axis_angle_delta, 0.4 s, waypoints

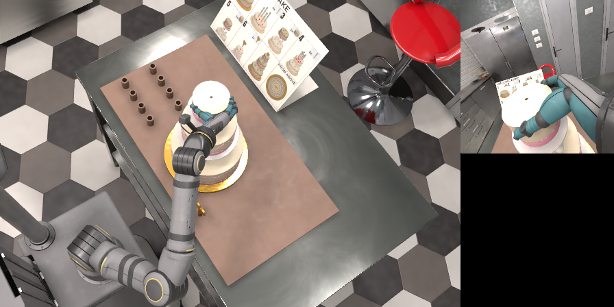R 508 120 390, 27 86 -44, 95 -32 -3, 81, tips 13 -12 103, 18 92 102, 3 92 105. Base. Camera 123 -376 1570, 27 28 -92, 83 -55 8

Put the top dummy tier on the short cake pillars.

position: 0.0 0.0 -0.6; gripper: 7.7; thumb: 0.0 2.4 0.3; index: 0.0 -2.2 0.5; middle: 0.0 -1.9 0.2
base: 0.0 0.0 0.0
